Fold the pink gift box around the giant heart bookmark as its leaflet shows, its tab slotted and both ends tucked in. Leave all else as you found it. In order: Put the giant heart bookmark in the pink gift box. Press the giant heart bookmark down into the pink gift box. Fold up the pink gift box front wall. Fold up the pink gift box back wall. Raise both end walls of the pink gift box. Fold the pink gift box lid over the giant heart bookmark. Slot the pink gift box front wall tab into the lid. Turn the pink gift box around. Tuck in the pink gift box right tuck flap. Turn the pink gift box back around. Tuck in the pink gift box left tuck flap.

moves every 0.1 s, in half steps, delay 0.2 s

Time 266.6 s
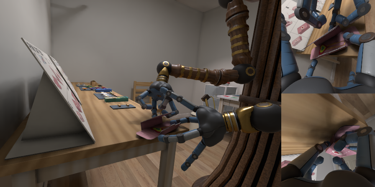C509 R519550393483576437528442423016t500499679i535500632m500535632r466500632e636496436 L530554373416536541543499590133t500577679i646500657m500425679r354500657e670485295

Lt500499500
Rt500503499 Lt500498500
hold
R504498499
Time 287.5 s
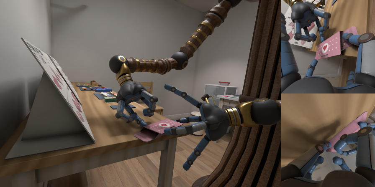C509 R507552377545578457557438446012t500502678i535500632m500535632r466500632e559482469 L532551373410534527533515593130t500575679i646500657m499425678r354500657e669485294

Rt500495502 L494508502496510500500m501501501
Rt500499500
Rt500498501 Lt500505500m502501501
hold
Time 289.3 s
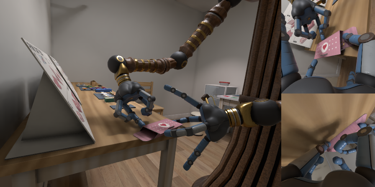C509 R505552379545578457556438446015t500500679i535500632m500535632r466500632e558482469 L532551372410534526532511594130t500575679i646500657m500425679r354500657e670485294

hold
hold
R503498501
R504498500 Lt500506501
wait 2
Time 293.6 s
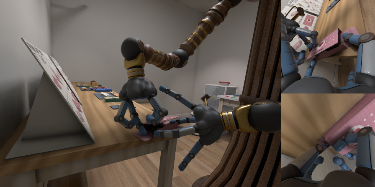C509 R506552362520596479568472432014t500501678i535500632m500535632r466500632e555480460 L528553374419536546551504586132t500575679i646500657m506424679r354500657e662481289

Lm502504501
Lt500500501
Rt500491505i500500501 Lm500504500
Lm499504500
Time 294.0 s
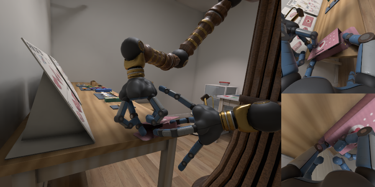C509 R506552363520596480568472432014t500501677i535500632m500535632r466500632e555480460 L528553374420537547552504585131t500575679i646500657m507424679r354500657e661481288

hold
R505510502497502499500 L504510500493500505500m498504499
R505510502495504498500t500490506i499499500 L506512500496496508500t500501500m497504499
R505510502492504496500 L508514499498496507500m496504500
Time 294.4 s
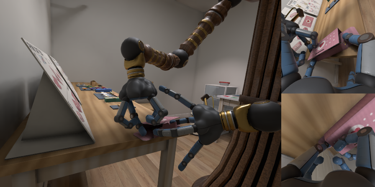C509 R506552363520596479567471432014t500501678i535500632m500535632r466500632e556481460 L528553374420536547552505585131t500575679i646500657m506424679r354500657e663482289

R505510502492504496500t500488506 L506514500498496507500m495504500
R505512502493504498500t500487506 L504512500496498508500m495505500e539532566
R505510502494504500500 Lm494505500e520518542
Ri500501500 L501510502494500502500m495506500e505508519
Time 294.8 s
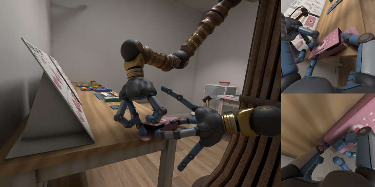C509 R506552363521594474565467431014t500501678i534499632m500535632r466500632e558482462 L529553374416531546549503587133t500575679i646500657m503423679r354500657e676490305

Ri501501500 Lm495506500e498504507
R504512500 Lt500501500
hold
Rt500487506 Lm499506499
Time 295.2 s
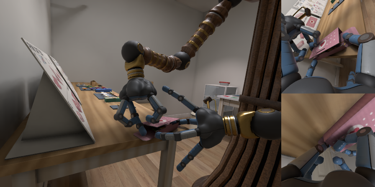C509 R506552363520594471564465431014t500501678i534500632m500535632r466500632e559483462 L529553374416530546549503587133t500576679i646500657m499423679r354500657e678491308

hold
R504512500498502501500 Lm500507500
R504512500496506501500e510506509 Lm500507500
R505512502494506502500
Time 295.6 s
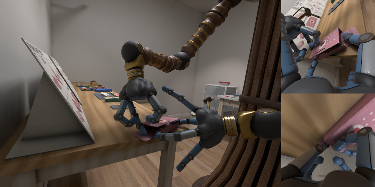C509 R506552363520594471564465431014t500501678i534500632m500535632r466500632e559483462 L529553374416530546549503587133t500576679i646500657m498423678r354500657e677491308

R506510500494506502500t500486507 Lm501507500
R506510500494504502500i501500500
R504512500496502501500
Rt500484507 Lt500500499m501508500
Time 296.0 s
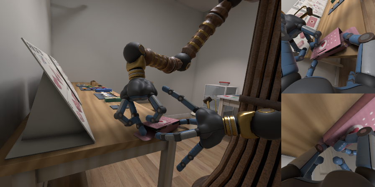C509 R506552363518593467561464430014t500500678i534500632m500535632r466500632e562485464 L529553373416530546549503587133t500576679i646500657m498423679r354500657e677491308

L501508504492502503500
Ri500499500 Lm502508500
Rt500483507 Lt500499500
L501508502492504501500t500499501
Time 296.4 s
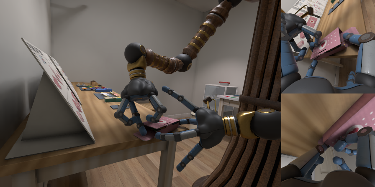C509 R506552363517592466561463430014t500501679i534500632m500535632r466500632e563485465 L529553374416529546549503587133t500576678i646500657m499424679r354500657e678492309

Rt500484507
Rt500485507i500500501 Lm502508500
L501508504
Lm503508500
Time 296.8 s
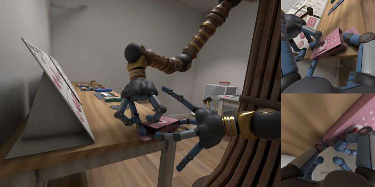C509 R506552363517592466561463430015t500500679i534500632m500535632r466500632e563485465 L529553374417530547550503587133t500576679i646500657m499424679r354500657e677491307

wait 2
Rt500486507i500500501 L501508504491502503500
L501506504491504503500t500498500e490496491
L500508504
R504514500498502501500 Lm504509500
R504514500496502501500t500486506 L499508503490504502500
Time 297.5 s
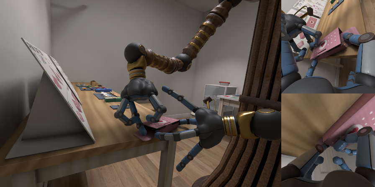C509 R506552363517592466561463430015t500500679i534500632m500535632r466500632e563485465 L529553374417530547550504586133t500576679i646500657m499424679r354500657e676491307

R504514500496502501500 Lt500498501
R504514500497504503500
R504514500495504504500i500500502 L501508504
Rt500488506
